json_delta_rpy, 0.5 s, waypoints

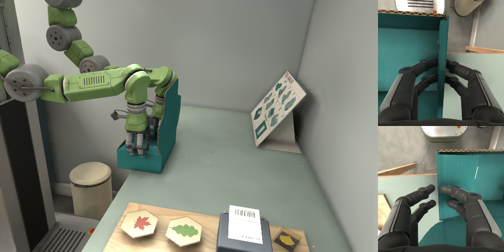R 464 -80 903, 4 5 -100, 1 100 5, 9, tips 18 -19 146, 18 6 140, -18 21 144, -18 -19 146. L 469 160 855, -11 5 -99, 0 100 5, 4, tips 18 9 144, 18 -11 143, -18 -11 142, -18 8 143. Base. Camera 727 -888 1381, -11 91 -41, 99 15 7

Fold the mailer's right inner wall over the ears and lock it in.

{"right": {"position": {"x": 5.6, "y": 2.9, "z": -6.0}, "rotation": {"roll": -0.8, "pitch": 0.7, "yaw": 0.1}, "grip": 0.47, "thumb": {"thumb_x": 0.0, "thumb_y": -2.0, "thumb_z": 0.0}, "index": {"index_x": 0.0, "index_y": 49.6, "index_z": 8.5}, "middle": {"middle_x": 0.0, "middle_y": -2.4, "middle_z": 3.7}, "ring": {"ring_x": 0.0, "ring_y": -0.1, "ring_z": 0.0}}, "left": {"position": {"x": 4.3, "y": -1.4, "z": -2.0}, "rotation": {"roll": 0.2, "pitch": 0.3, "yaw": 0.0}, "grip": 0.00, "thumb": {"thumb_x": 0.2, "thumb_y": -15.1, "thumb_z": -8.6}, "index": {"index_x": 0.0, "index_y": 21.1, "index_z": -10.8}, "middle": {"middle_x": 0.0, "middle_y": 20.9, "middle_z": -8.7}, "ring": {"ring_x": 0.0, "ring_y": -23.4, "ring_z": -12.0}}, "base": {"forward": 0.0, "left": -0.2, "turn_left": 0.0}}
